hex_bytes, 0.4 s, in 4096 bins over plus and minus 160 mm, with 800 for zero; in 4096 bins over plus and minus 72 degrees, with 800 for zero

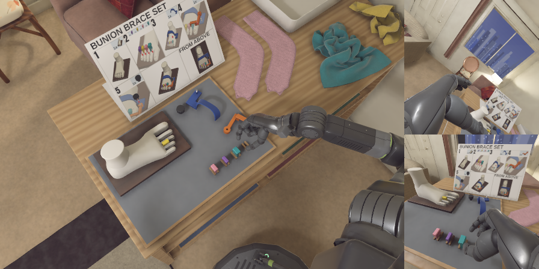R 132 938 399, -46 82 -35, -61 0 79, 16, tips 15 25 124, 15 69 125, 6 43 74, -10 40 66, -21 40 60. L -303 641 -35, 38 21 90, 92 -1 -38, 96, tips 15 12 123, 21 -106 124, 4 -106 125, -13 -107 122, -28 -104 102. Base. Camera 1019, 0 91 41, 100 0 0

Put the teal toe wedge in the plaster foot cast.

7ED80592780F7F67FAD5E800800800800800800800800800800800800800800800800800800800800800000800800800800800800800800800800800800800800800800800800
